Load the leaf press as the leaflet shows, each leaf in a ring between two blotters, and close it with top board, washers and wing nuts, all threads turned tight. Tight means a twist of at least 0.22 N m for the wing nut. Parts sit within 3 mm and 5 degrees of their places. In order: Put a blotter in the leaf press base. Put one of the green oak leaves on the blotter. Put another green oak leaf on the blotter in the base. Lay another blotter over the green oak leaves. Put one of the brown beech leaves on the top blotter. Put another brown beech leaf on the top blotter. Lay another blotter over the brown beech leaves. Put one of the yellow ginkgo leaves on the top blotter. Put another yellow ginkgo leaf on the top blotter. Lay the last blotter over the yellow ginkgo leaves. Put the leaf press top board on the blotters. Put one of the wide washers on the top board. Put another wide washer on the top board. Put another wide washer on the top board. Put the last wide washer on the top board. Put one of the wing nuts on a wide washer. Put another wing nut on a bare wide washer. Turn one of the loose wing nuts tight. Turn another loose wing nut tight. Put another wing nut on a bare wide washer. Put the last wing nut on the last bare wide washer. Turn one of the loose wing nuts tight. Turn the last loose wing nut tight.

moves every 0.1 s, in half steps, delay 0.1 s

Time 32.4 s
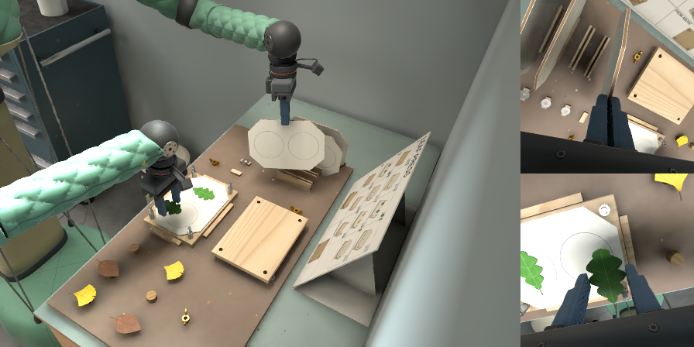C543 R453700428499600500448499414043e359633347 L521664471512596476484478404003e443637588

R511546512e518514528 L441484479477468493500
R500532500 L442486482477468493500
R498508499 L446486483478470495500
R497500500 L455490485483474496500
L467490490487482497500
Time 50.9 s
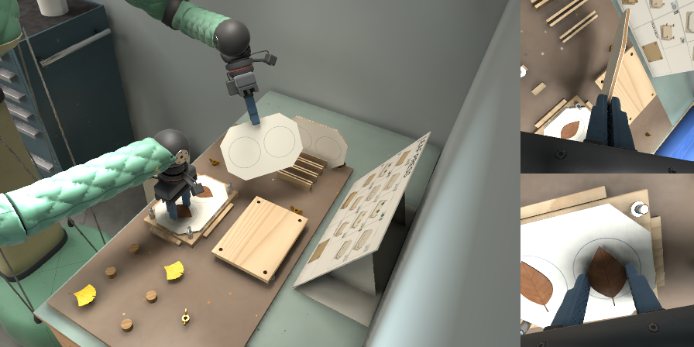C543 R455710432500600500450500413044e359636351 L504660466529587460514455412003e433642598

R497500500499498502509
hold
hold
R497492497 L494498498498498499500
R494470495e506486492 L475502492494492498500
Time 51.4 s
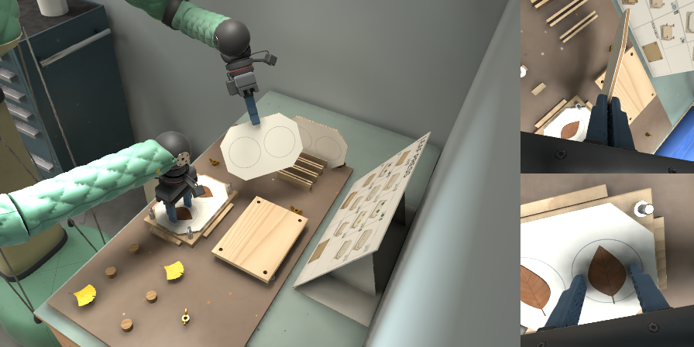C543 R455710432499600500451499413053e360636351 L504660466529587460514455412003e433642598

R486446486500498497514e502476479 L453508484488484498500
R465444458500492497500e479470454 L433512477483476496500
R440460428500488500500e451472437 L421518473480470493500
R427480410502484501500e433472430 L412520468478466492500
R425494406502482501500e426474432 L412520468477466493500
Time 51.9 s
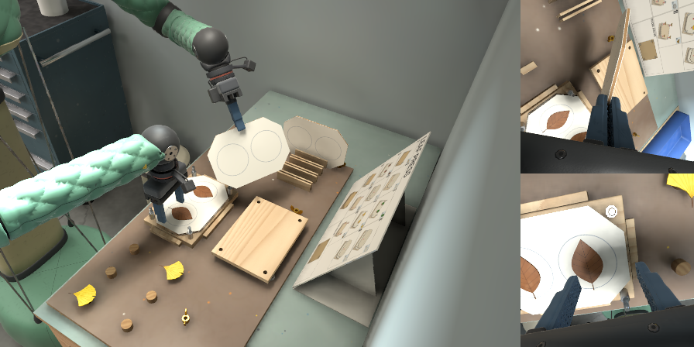C543 R447700421500600500456500410067e350629337 L490664461540580455528443423003e417654597

R425504406500482500500e424476438 L412522470477468493500
R425506406499484502500e421474441 L414524472477468493500
R427506410499484502500e423472445 L417520474477468493500
R427506410500482500500e419468447 L415522473477468493500
R426506408500482500500e416466450 L415524473477468493500
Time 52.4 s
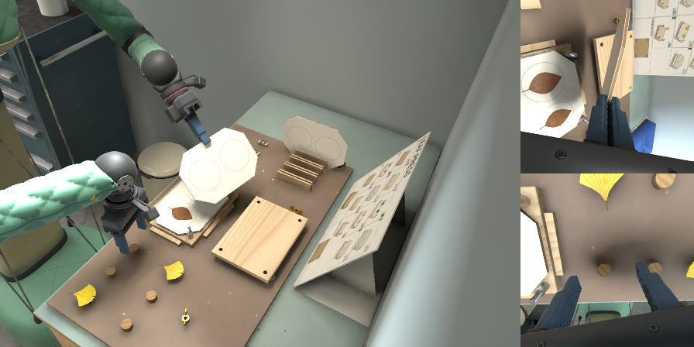C543 R428702397500600500471500404067e328621321 L469670454557568454544428447003e388673589

R427506410500484500500e417466456 L418528473478468492500
R430510415500486500500e424470462 L433544477482472493500e375544449
R438512424500486500500 L450560481485480496500e397530460
R454518443500488500500 L475564489491488498500e437514478
R468522460499492502500 L493560496
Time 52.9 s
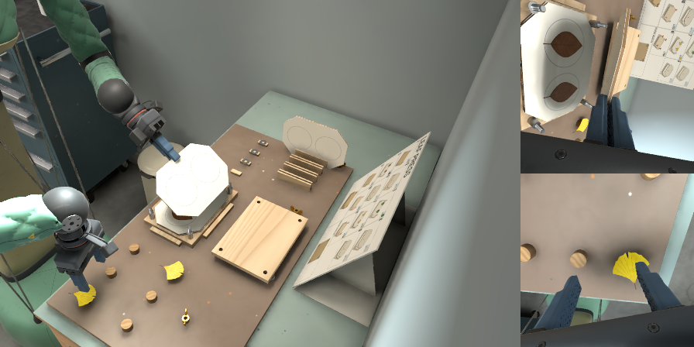C543 R412704377501600500483500401067e310614312 L453679448570558458549419469003e361682580

R484514481499496502500 L504534501
hold
L499500504
R497498503
hold
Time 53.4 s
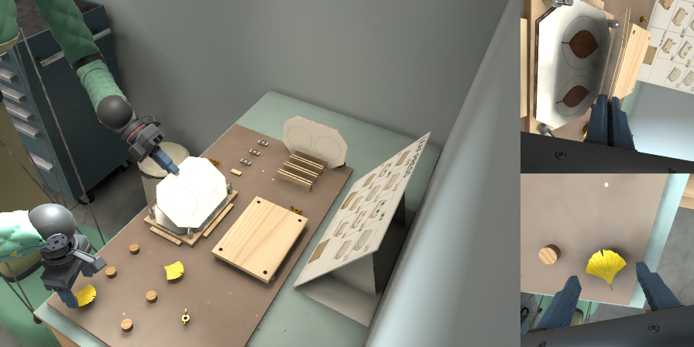C543 R408707371500600500487500401067e305613311 L452688447571558459550418471003e356683579

L499496502
L502496504
R502498504
hold
L500498503
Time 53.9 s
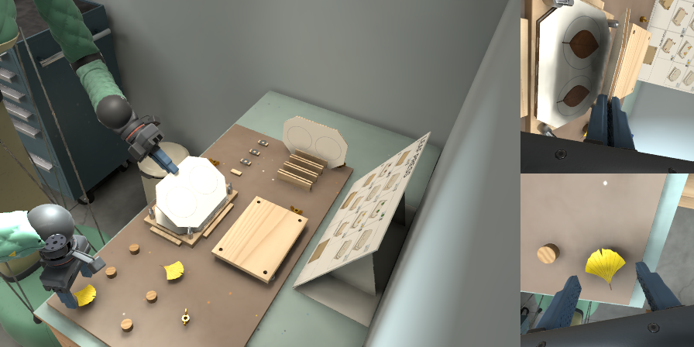C543 R408708371500600500487500401067e305613311 L452688447571558459550418471003e356683579

hold
hold
L500504503
L502510504
L502510504
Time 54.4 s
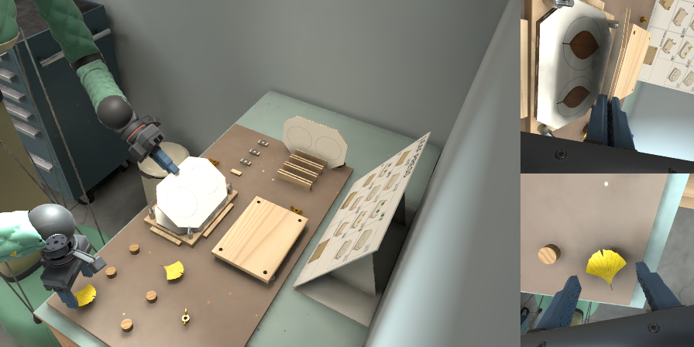C543 R408708372500600500487500401067e305613311 L452689447571558459550418471003e356683579

L500504503498500499513
hold
hold
hold
R499500504 L497502503
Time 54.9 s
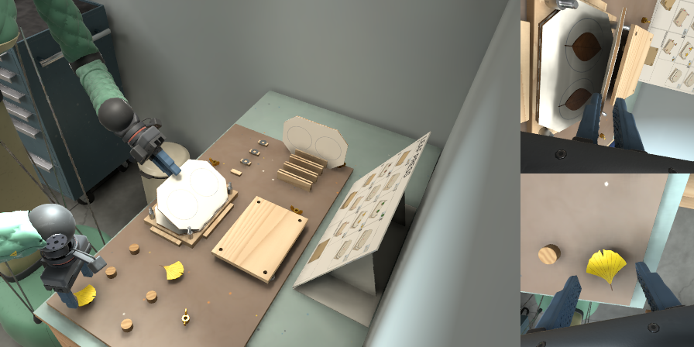C543 R408708372500600500487500401067e305613311 L453690447571557459549418471016e355683579

R500510503 L492520506e499500502
R500522503 L484542513e488498508
R500526503 L481556513e479498509
R500522503 L483556511e478498505
R500512503500500500500 L487550510e483500501
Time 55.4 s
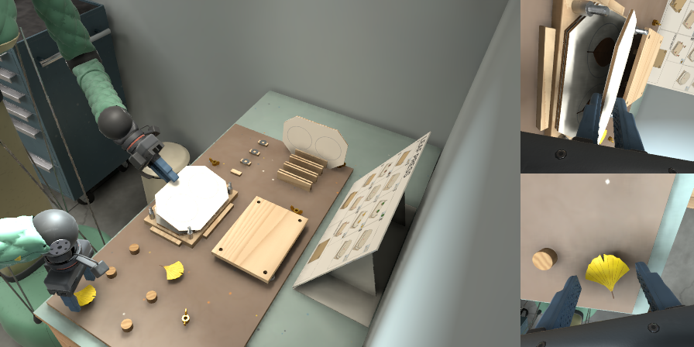C543 R408712372500600500487500401067e306615312 L450699449571557459549418471016e352682582

R499504502500500500484 L489542509e487500500
L484526513e487498502
L479506516
L478482513504504501500
L485462511509510502500
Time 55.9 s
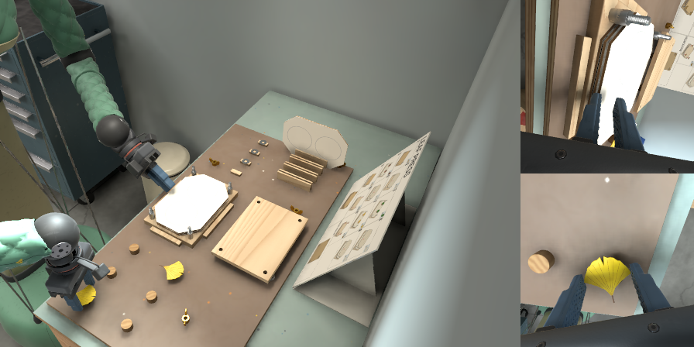C543 R408714372500600500487500401055e306616312 L446706451571557459549418471016e346681584

L498438509513518503500e582484533
R500498503500500500496 L512426510516526506508e620476541
L535428517520530507500e647466543
R500494503 L557440525523532507500e660454543
R502472504 L578450532523532507500e667438544
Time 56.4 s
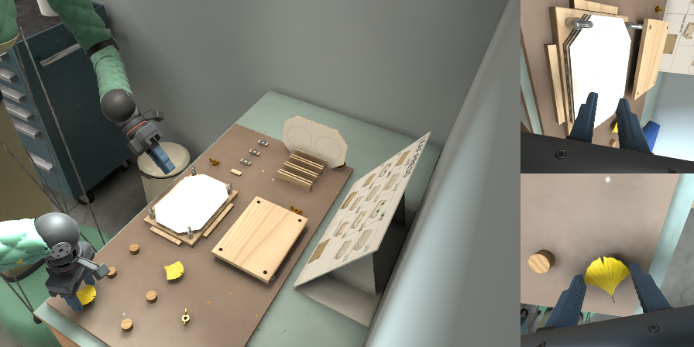C543 R408714372500600500487500401054e306616312 L449691454560566455545425451024e366676594

R505448510 L587460534523532507500e661426542
R520434530500504500500 L591462535522532505500e652420537
R536436557500508500500 L591460538523534507500
R552458575500510500500 L587464537522532508500
R563476587500512500500 L592462536522532508500
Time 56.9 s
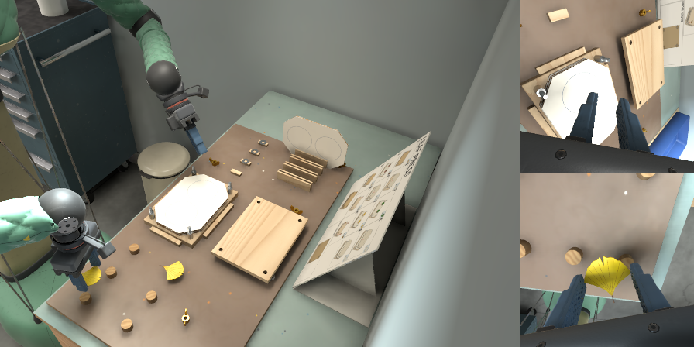C543 R414701380500600500484500401054e310614312 L471681462543578455530440426024e404658605

R564494588500512500500e593534545 L590470536522532508500
R563496590500512500500e595532549 L591468538523532507500
R563496587500512500500e591532553 L587472537522532505500
R560498590500514500500e589534559 L587474537522532505500
R560496587498514499500e586530562 L584480537523532507500
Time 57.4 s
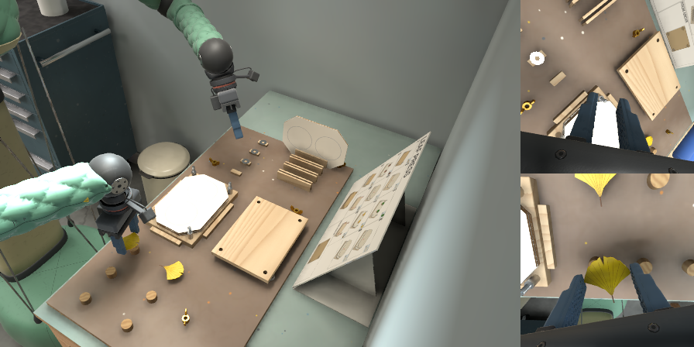C543 R431700402499600500473500404054e332622323 L495675472526588462510458410024e428637609

R561496589500512497500e586530565 L587480537523532507500
R561498586501512498500e582528567 L585484535522532505500
R561498586501512498500e583526573 L587486537522532505500
R564496588501512498500e582522580 L587488537525532505500
R563496587500512500500e578520581 L586490538525530505500
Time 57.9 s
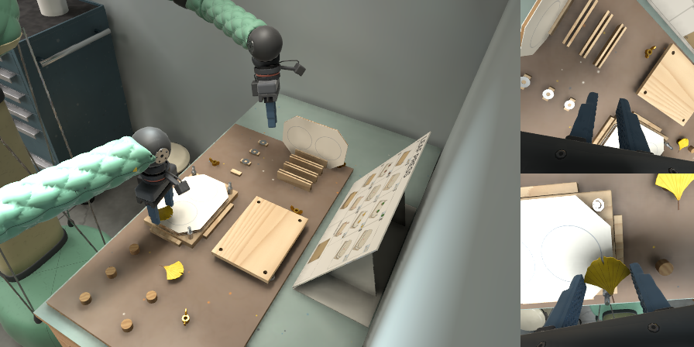C543 R448700425500600500462500407054e353629339 L518672482512596474484476404024e443626604

R560498584500512500500e575518582 L586492538525530505500
R557500582500512497500e571516581 L587492540522532505500
R553504574500512497500e562514579 L587494537522532505500
R548508570501510498500e556512579 L582496536522530505500
R536518551500508500500 L562506526519522503500
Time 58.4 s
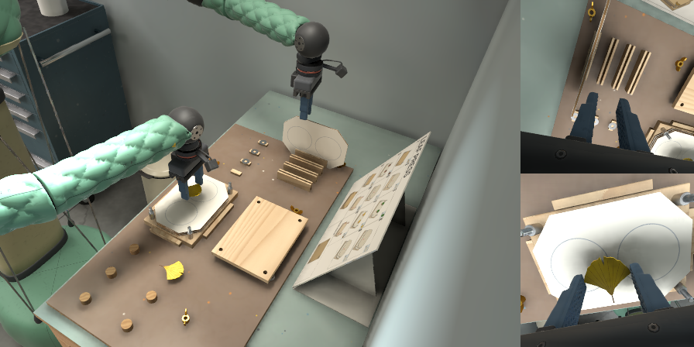C543 R463701446500600500452500412054e370633358 L541671492502600492458493409024e454618592

R523524535 L541514519513516500500
R507516516 L516512509
R500504506
R497496500
L497496500
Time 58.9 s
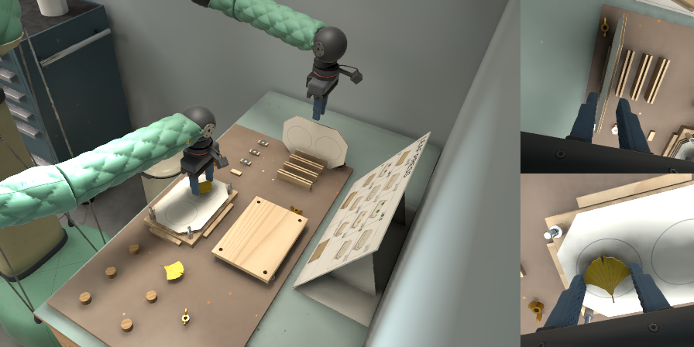C543 R468706452500600500450500413054e375635367 L549674495500600499450500414024e459616586

hold
hold
R498498499 L498498499
R498498496 L497498497
hold
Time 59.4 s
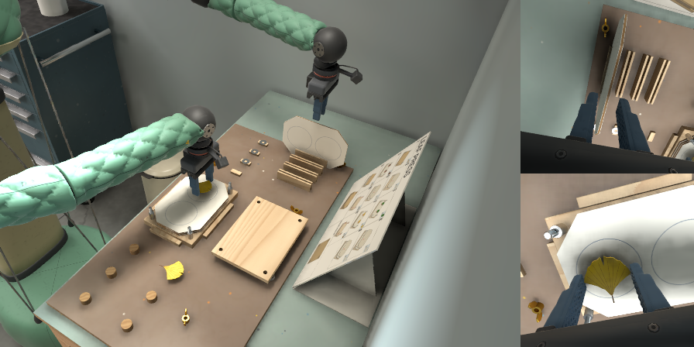C543 R468706452500600500450500413054e375635367 L550674495500600499450500413024e459616586

R497496497
hold
hold
R497508500500502500500
R496518502
R494516500
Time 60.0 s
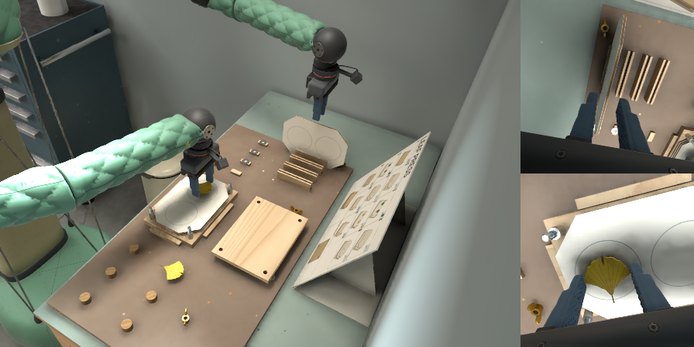C543 R468707452499600500449500414054e375635367 L549674495500600499450500413024e459616586

R496504499501500498510
R498498499501500498509
hold
hold
R496492499
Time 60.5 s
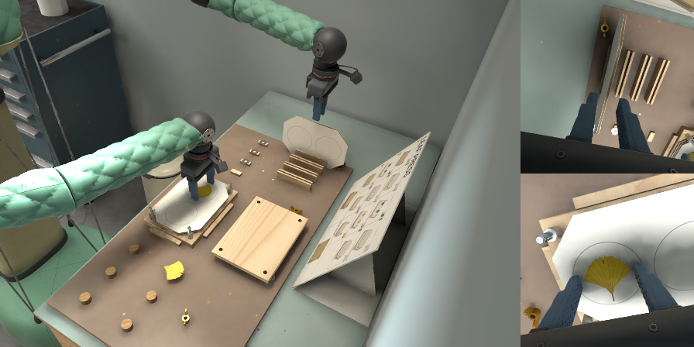C543 R468709452500600500449500414063e374637368 L549674495500600499450500413024e459616586

R495472496
R495450488500500500504
R491442458500498500500e502472467
R484448426500494500500e486468446
R479464398500492500500e472470434
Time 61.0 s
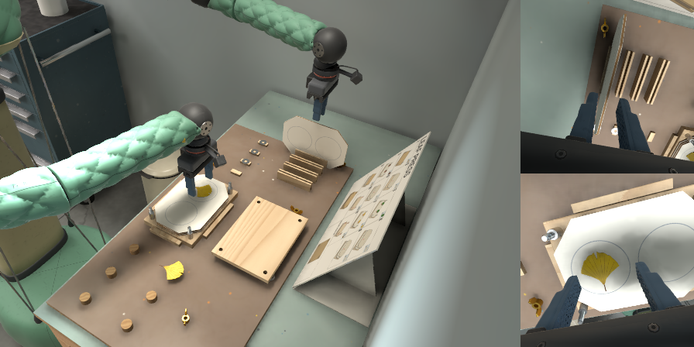C543 R467700446500600500450500413067e373634364 L549674495500600499450500413024e459616585

R476484396500492500500e464480441
R477494391500494500500e460482442
R477496394500492500500e461480446
R477498391500492500500e459478447
R477500394500492500500
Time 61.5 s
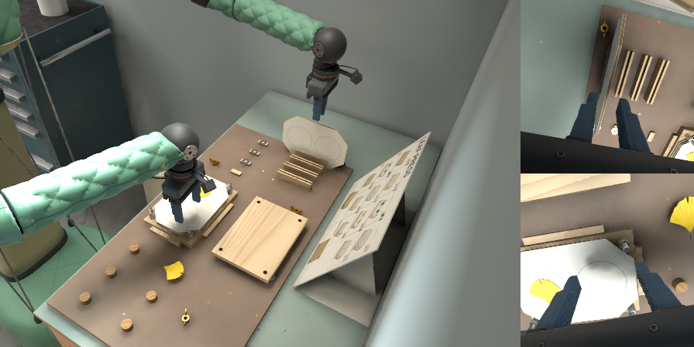C543 R462697420500600500457500410067e362627345 L549674495500600499450500413024e459616586

R477504394500492500500
R478510403500494500500
R478520408499494502500
R482530422500494500500e477494481
R488540446
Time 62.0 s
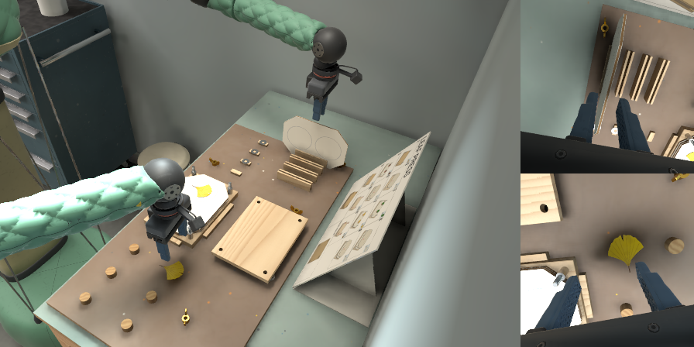C543 R457702393500600500463500407067e347623332 L549674495500600499450500413024e459616586

R493540471
R495526493
R497508497
hold
hold
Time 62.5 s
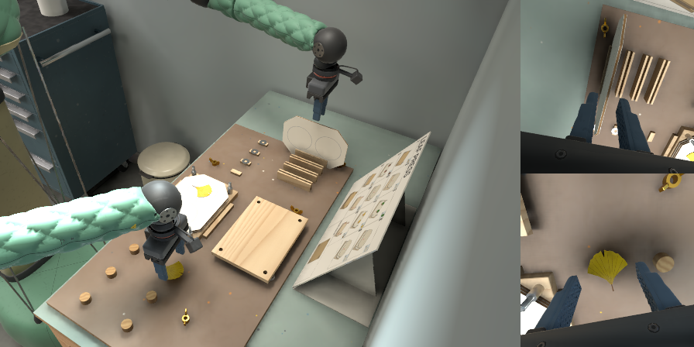C543 R456708389500600500463500407067e346624331 L549674495500600499450500413024e459616586

hold
hold
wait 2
R496510502 L497514500
R496522502500498500500 L496530499
R497528500 L496538499
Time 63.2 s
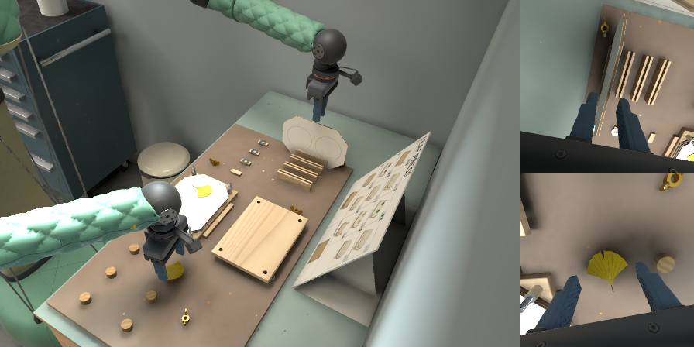C543 R456709389500600501463501407067e346625332 L549676495500600499450500413024e459617586

R498524499 L497532497
R497514497 L496520499
R497504500498500499500 L496506499
hold
R497498500 L497496500
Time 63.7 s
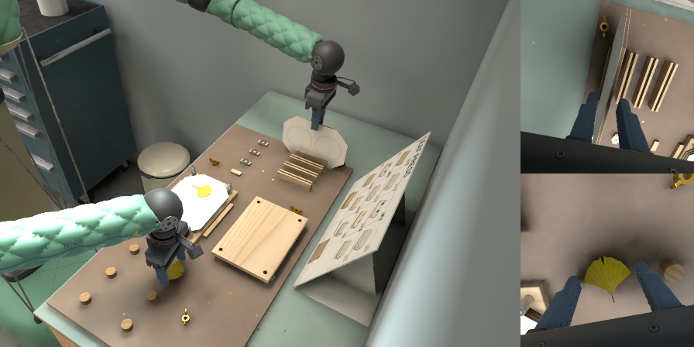C543 R456714389500600500464500407067e346627333 L549683495500600499450500413024e458619584

L497496500
R498498499500500500484 L497496500500500500476
R497496500
hold
hold
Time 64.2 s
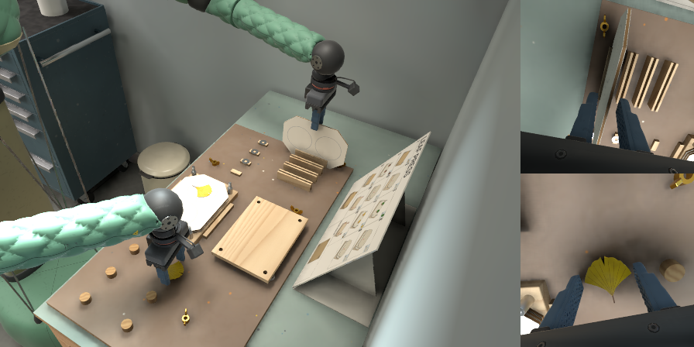C543 R456714389500600500464500407055e346627333 L549683495500600499450500413004e458619584

hold
hold
R497482500500500500496 L497480500
R497458500 L497452500
R498434514500502500500e519478496 L488428492498496499500
R496422541500504500500e527480502 L469416481491488498500
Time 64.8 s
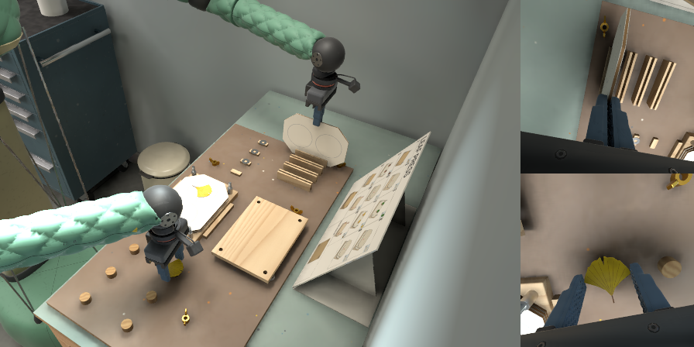C543 R456710389500600500464500407054e346626332 L549679495500600499450500413003e458618585

R496432573500508500500e539494519 L448430469484478497500
R497456597500510500500e546510536 L433456462480472496500
R496482610502512501500e550524550 L427480454478470495500
R498496614502512501500e552530560 L426488451475468495500
R498506608500512500500e548532561 L426488451475466495500
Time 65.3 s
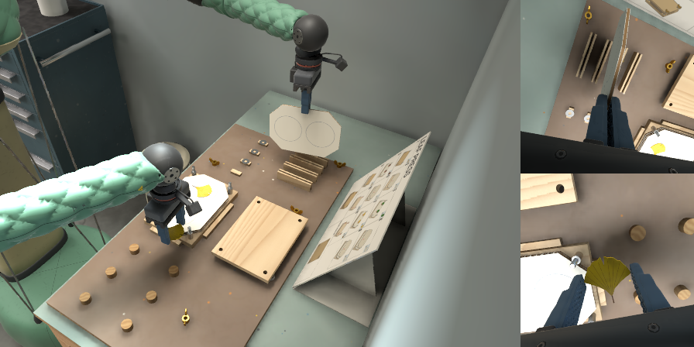C543 R456697408500600500457500410054e353625336 L537665487505599487467490406003e454619593

R498516598500510500500 L425486452475466495500
R496528576500508500500 L425486452477468493500
R497538550 L424484454477468493500
R498534521 L425486452475468495500
R498518506 L427486454475468495500
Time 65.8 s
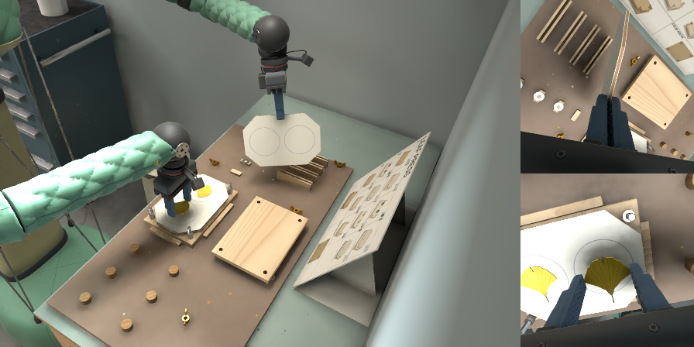C543 R456704431499600500450499413054e360634350 L517662474518593469497469405003e443628600

L435488459478472495500
L448488469484478494500
L467492480490486497500e488520492
L484496491
hold
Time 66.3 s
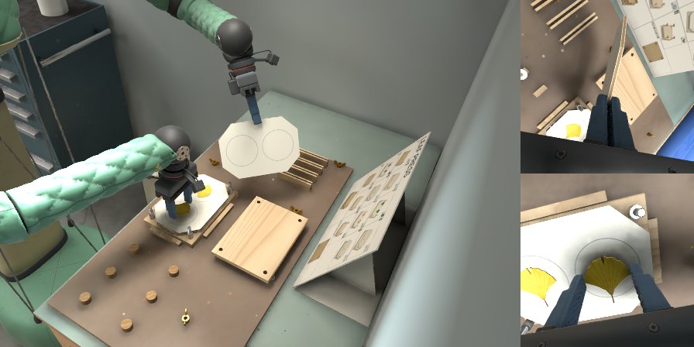C543 R456706431500600500450500413054e360634350 L505660466529587460513455412003e437634601

L497496500500500500500
hold
L496496499
hold
R497502497
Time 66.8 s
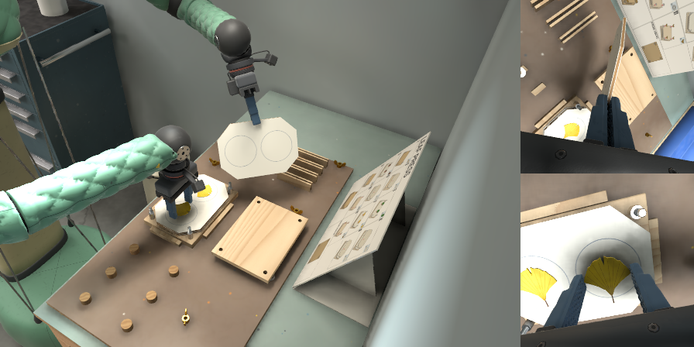C543 R456706431500600500450500413054e360634350 L504660466529587460514455412003e437634601

R497512497
R496518499
R497512500
R498504499500500497510
R498498499501500498509
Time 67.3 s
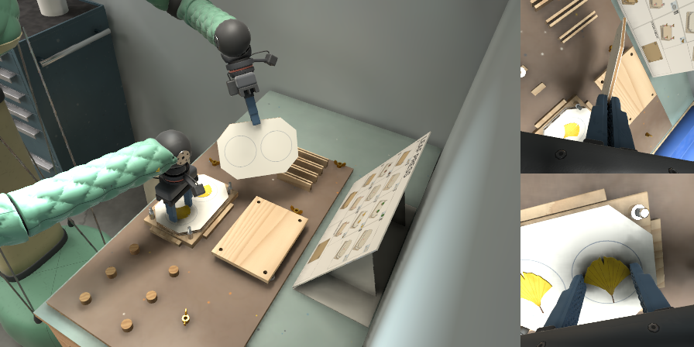C543 R456709431500600500450500413054e359635351 L504660466529587460514455412003e437634601

hold
R497496500500500500500
R500484497498502499500
R502460494500506500500e514484496
R510446485500516500500
